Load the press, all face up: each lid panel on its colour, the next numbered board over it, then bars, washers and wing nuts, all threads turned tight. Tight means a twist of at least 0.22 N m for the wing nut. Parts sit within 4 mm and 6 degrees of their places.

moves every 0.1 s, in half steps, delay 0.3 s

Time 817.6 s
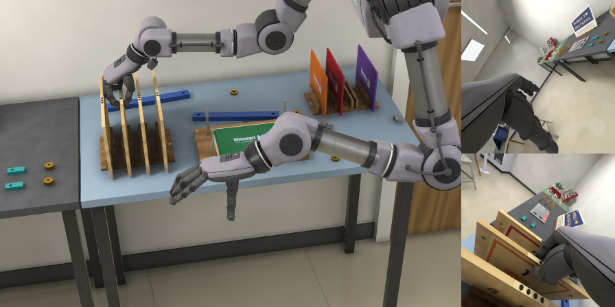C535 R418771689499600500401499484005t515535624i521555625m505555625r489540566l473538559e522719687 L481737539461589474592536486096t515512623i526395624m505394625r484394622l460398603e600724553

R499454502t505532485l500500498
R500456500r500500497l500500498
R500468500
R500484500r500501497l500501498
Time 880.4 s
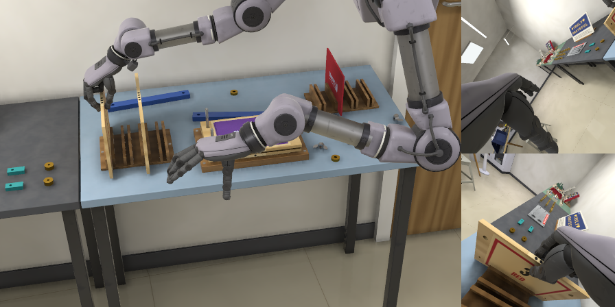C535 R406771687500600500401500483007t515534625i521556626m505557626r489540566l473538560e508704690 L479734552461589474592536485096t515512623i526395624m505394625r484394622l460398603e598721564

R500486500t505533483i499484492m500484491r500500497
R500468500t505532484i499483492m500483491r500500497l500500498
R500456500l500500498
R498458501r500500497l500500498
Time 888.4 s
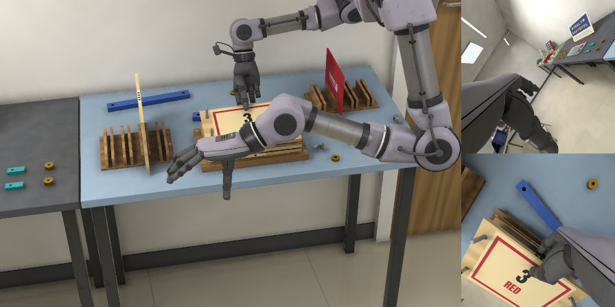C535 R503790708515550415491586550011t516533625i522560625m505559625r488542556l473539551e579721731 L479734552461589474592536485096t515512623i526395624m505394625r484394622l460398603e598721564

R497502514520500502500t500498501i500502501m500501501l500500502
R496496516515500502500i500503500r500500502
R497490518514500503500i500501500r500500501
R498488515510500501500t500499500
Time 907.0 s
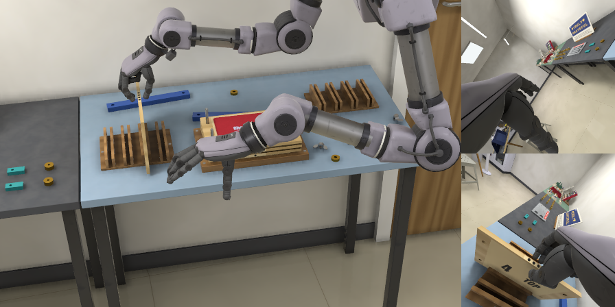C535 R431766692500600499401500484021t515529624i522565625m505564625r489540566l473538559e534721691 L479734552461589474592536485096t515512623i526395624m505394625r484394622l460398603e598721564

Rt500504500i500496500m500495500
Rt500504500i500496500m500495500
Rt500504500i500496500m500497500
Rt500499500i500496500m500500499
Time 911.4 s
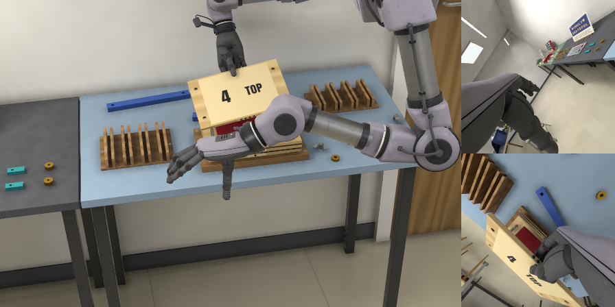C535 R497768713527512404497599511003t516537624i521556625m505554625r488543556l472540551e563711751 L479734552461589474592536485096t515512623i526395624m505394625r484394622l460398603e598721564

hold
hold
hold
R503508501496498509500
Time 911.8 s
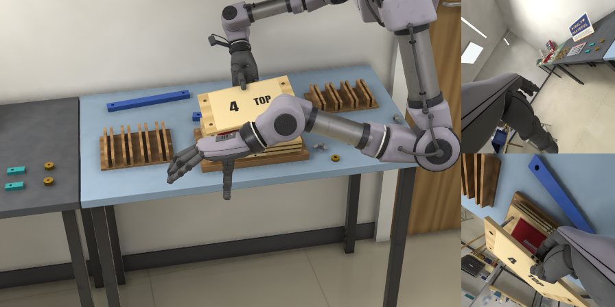C535 R502774708516494401501600494003t516537624i521556625m505554624r488543556l472540551e568714748 L479734552461589474592536485096t515512623i526395624m505394625r484394622l460398603e598721564

R504518500493498516500
R504520500493498516500
R503518498497498514500
R502516499
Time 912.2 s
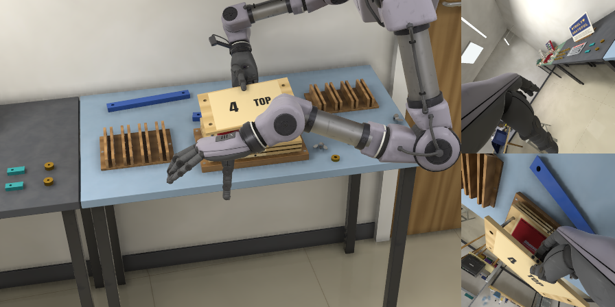C535 R502776709517493402497600493003t515537624i521556625m505554624r488543556l472540551e568714747 L479734552461589474592536485096t515512623i526395624m505394625r484394622l460398603e598721564

R502516499
R500514500
R500514500
R500514500
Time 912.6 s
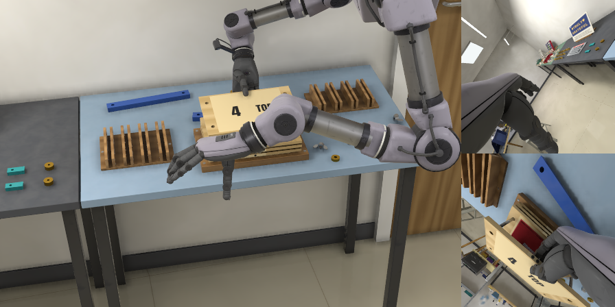C535 R503779708518493402489599491003t516537624i521556625m505554624r488543556l472540551e568715745 L479734552461589474592536485096t515512623i526395624m505394625r484394622l460398603e598721564

R499512498
hold
R500506500
hold
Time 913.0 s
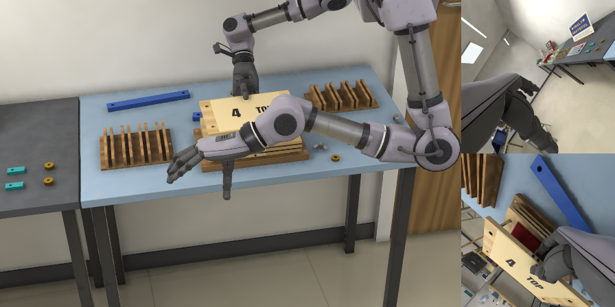C535 R503783708518492402489599490003t515537624i521556625m505554624r488543556l472540551e566716743 L479734552461589474592536485096t515512623i526395624m505394625r484394622l460398603e598721564

hold
R501498502
R501490502
R501478502
R500470500
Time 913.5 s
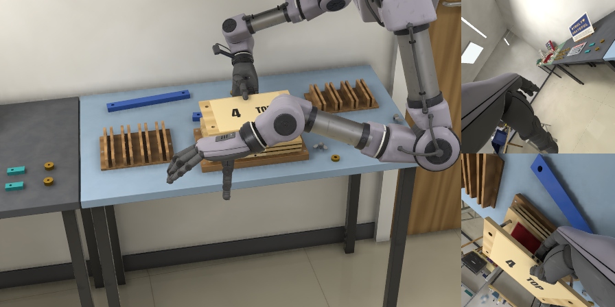C535 R503783708518492402489599490003t515535625i521554624m505552624r488543556l472540551e565717743 L479734552461589474592536485096t515512623i526395624m505394625r484394622l460398603e598721564

R500474500
R500480500
hold
hold
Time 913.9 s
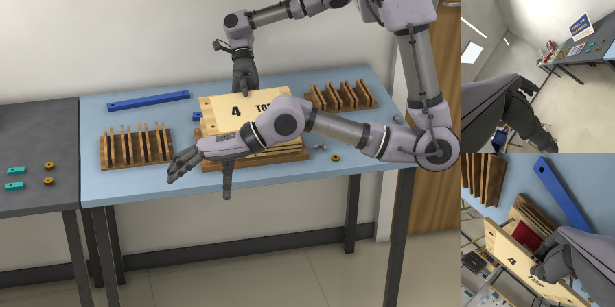C535 R503779708518493402489599491003t515536624i521555625m505553624r488543556l472540551e568715745 L479734552461589475592536485096t515512623i526395624m505394625r484394622l460398603e598721564

R500498500
hold
R500500500
R500504500497504499500
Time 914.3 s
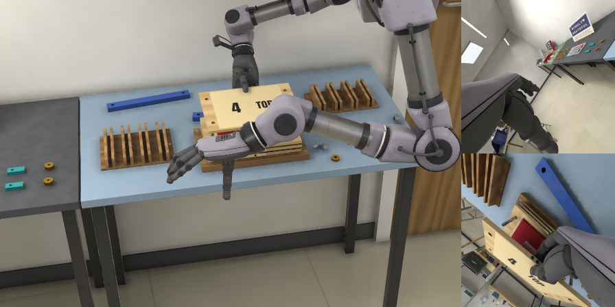C535 R503777708518493402489599491003t515536624i521555625m505554624r488543556l472540551e569714747 L479734552461589474592536485096t515512623i526395624m505394625r484394622l460398603e598721564

R500508500498506497500
R500512500
R499512498499502498500
R499512498
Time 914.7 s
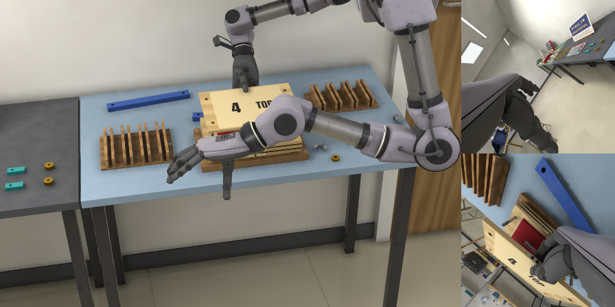C535 R503777708517493402489599491003t515536624i521555625m505554624r488543556l472540551e569714747 L479734552461589474592536485096t515512623i526395624m505394625r484394622l460398603e598721564

R500512500
R500512500500500500500
R500512500
R500512500
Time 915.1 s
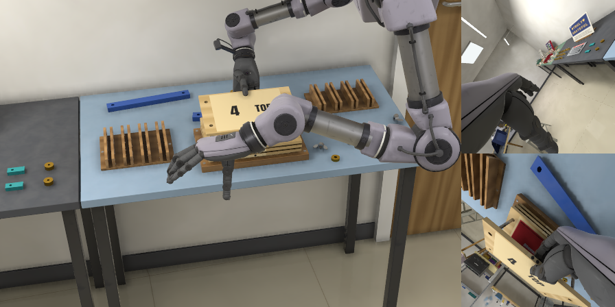C535 R503779708515492401491599491003t515536624i521555625m505554624r488543556l472540551e569715745 L479734552461589474592536485096t515512623i526395624m505394625r484394622l460398603e598721564

R500510500
R500506500
R500502500
hold
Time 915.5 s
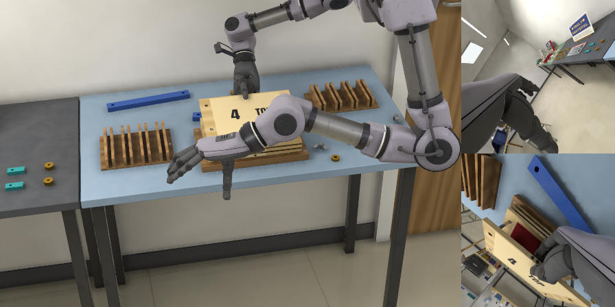C535 R503782708515493401491599491003t515536624i521555625m505554624r488543556l472540551e567716744 L479734552461589474592536485096t515512623i526395624m505394625r484394622l460398603e598721564

hold
R500500500505500497500
R500502500511500496500
R502504499519500493500
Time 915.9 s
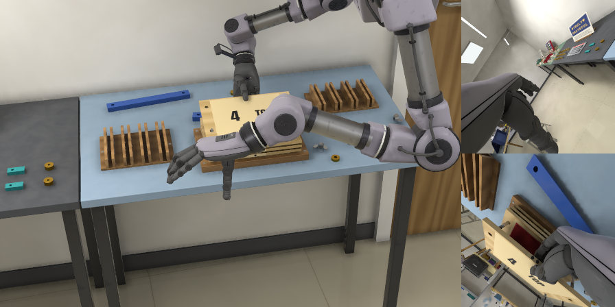C535 R503783708515493401491599491003t515536624i521555625m505554624r488543556l472540551e567716743 L479734552461589474592536485096t515512623i526395624m505394625r484394622l460398603e598721564

R502506499528500493500t502526489i499489495m500489494
R502504499532500495500t501509497i500496498m500496498
R503502498531500498500t501499500i500501500m500499500
R501500497533500501500m500500499
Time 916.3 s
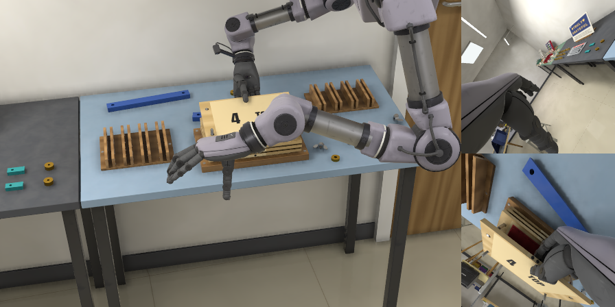C535 R503785708515504401495600504003t514536624i521555625m505554624r488543556l472540551e569716743 L479734552461589474592536485096t515512623i526395624m505394625r484394622l460398603e598721564

R501498497534500503500m500499499
R501498497534500506500t500499500i500501500m500499499
R499498498532500507500t500498500i500503500m500501499
R499500498534500506500t500494500i501507500m500506500r500499502l500499502
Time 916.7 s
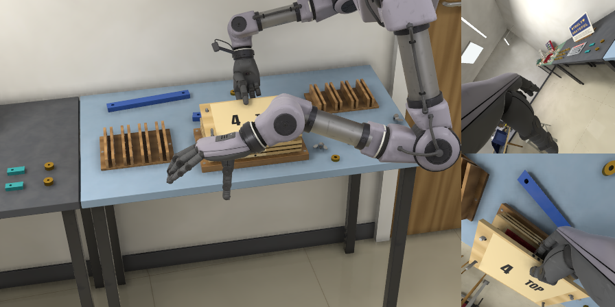C535 R503786708515529406495596529007t515534624i521557625m505556625r488543556l472540551e575717740 L479734552461589474592536485096t515512623i526395624m505394625r484394622l460398603e598721564

R500502500534498506500t500491499i501510500m500511500r500499505l501498505
R500504500531498505500t500493500m500511501r500499505l501498506
R500504504528500504500t500501500i500501501m500502501r500499506l500498505
R499504510525500503500t500500501i500501500m500501500r500499505l500500504
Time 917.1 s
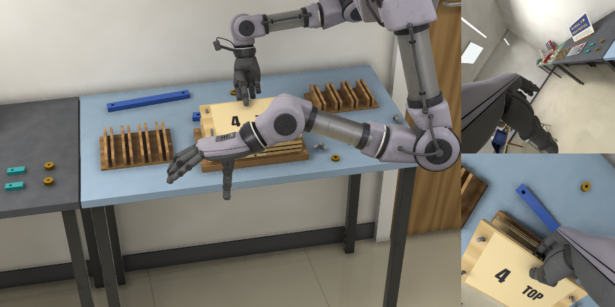C535 R503786709513553416491585552015t515531624i522561625m505560624r488542557l472539552e580720733 L479734552461589474592536485096t515512623i526395624m505394625r484394622l460398603e598721564

R497502514521500504500t500499500i500502500m500501500r500499504
R496496516516500504500t500496500i500503500m500503500l500500502
R497490518513500502500i500503500m500503500r500500501
R498488515510500501500t500499500i500501500m500501500r500500501
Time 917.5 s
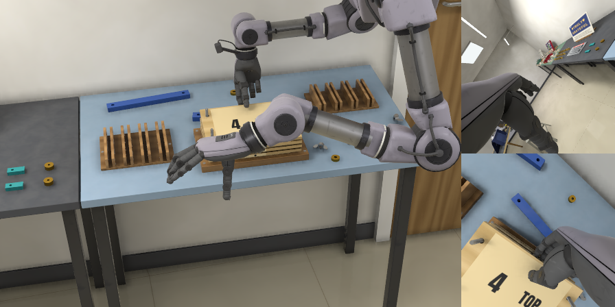C535 R503788711512569429489572568024t515527625i522567625m505567625r489541564l473538558e582723723 L479734552461589474592536485096t515512623i526395624m505394625r484394622l460398603e598721564

R497488511507500500500
hold
R499498503
hold
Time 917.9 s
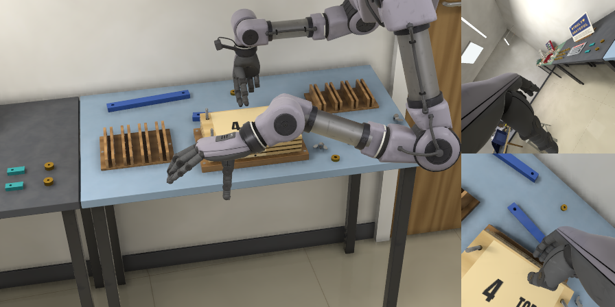C535 R502786714510575435487566574031t515524625i523570625m505570625r489540566l473537560e583724721 L479734552461589474592536485096t515512623i526395624m505394625r484394622l460398603e598721564

hold
R501490502
R500476504
R500456507
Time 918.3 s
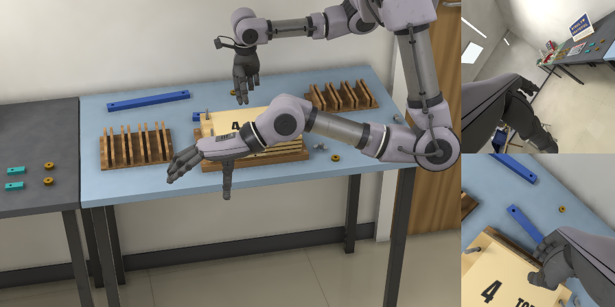C535 R502786715511576436488565575030t515524625i523570625m505570625r489540566l473537560e583724721 L479734552461589474592536485096t515512623i526395624m505394625r484394622l460398603e598721564

R500442507
R499448505500498500500
R499460503
R499478498
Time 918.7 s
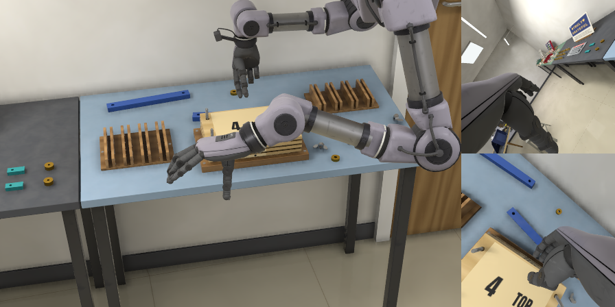C535 R502778716510576436488565575030t515524625i523570625m505570625r489540566l473537560e583723724 L479734552461589475592536485096t515512623i526395624m505394625r484394622l460398603e598721564

hold
hold
hold
hold
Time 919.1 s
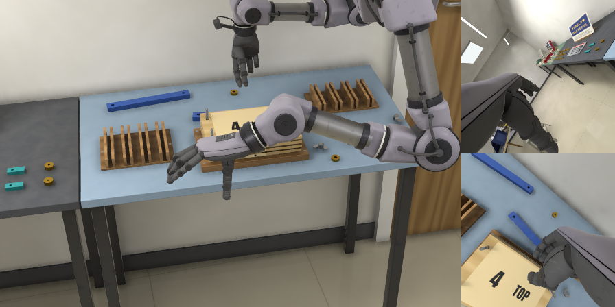C535 R502771716511576436487565575030t515524625i523570625m505570625r489540566l473537560e583721729 L479734552461589474592536485096t515512623i526395624m505394625r484394622l460398603e598721564

B507503502
B520507505
B534511509
B545514512
B552516514
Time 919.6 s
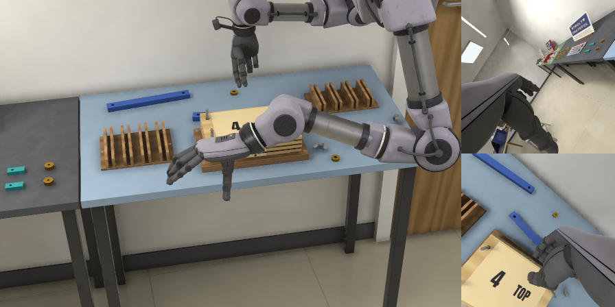C535 R501771716511576436487565575030t515524625i523570625m505570625r489540566l473537560e582721728 L479734551461589475592536486096t515512623i526395624m505394625r484394622l460398603e597721563

B555518515
R500500500 B555518515
B552517514
B543514512
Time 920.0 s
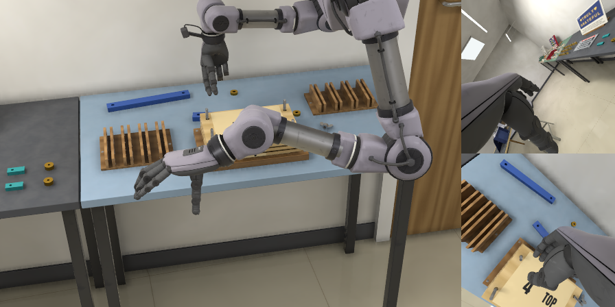C535 R481771706513576436484565574030t515524625i523570625m505570625r489540566l473537560e561721721 L464734540462589473593536489096t515512623i526395624m505394625r484394622l460398603e582721557

B532510509
B518506506
hold
hold
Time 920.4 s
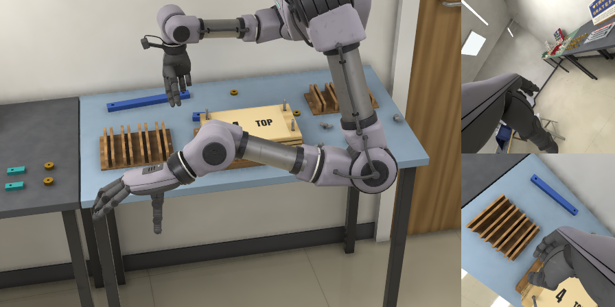C535 R453771691516576437481565574030t515524625i523570625m505570625r489540566l473537560e536721711 L444734525463588471593536493096t515512623i526395624m505394625r484394622l460398603e563721547

hold
hold
hold
hold
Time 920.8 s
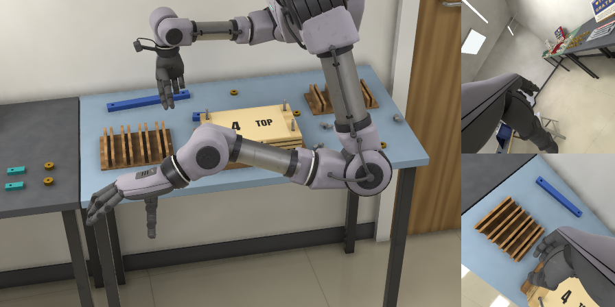C535 R451771689517576437480565574030t515524625i523570625m505570625r489540566l473537560e531721709 L443734523464589471593536494096t515512623i526395624m505394625r484394622l460398603e560721545

R493508517505500502500t500499500
R484516536512500503500t500496500i500504500m500504500
R474526561520500506500t500494500i501506500m500506500
R467536580526500508500
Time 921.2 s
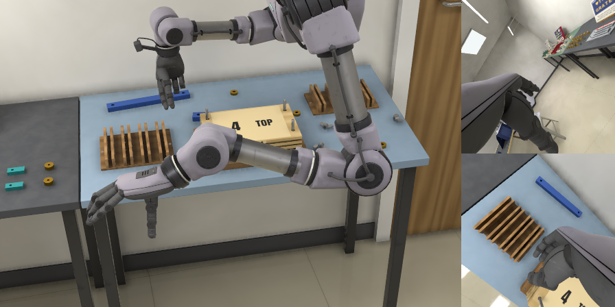C535 R451771689517576437480565573030t515524625i523570625m505570625r489540566l473537560e531721709 L443734523464589471593536494096t515512623i526395624m505394625r484394622l460398603e560721546

R464540591528500509500
R462540596531500509500
R462540596534500510500
R462540596534500510500
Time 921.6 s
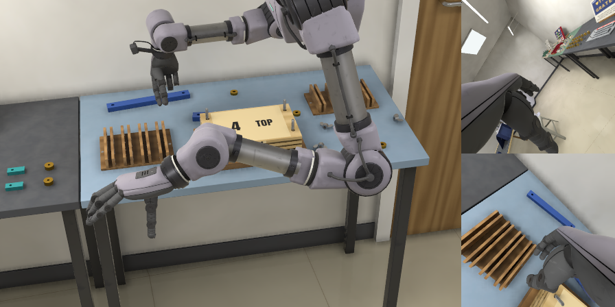C535 R446777702514584448478554582040t515520625i523575625m505575625r489540566l473537560e528720712 L443734523464589471593536494096t515512623i526395624m505394625r484394622l460398603e560721546

R462540600534500510500
R463536602534500510500
R466534596533500509500
R468532591530500508500
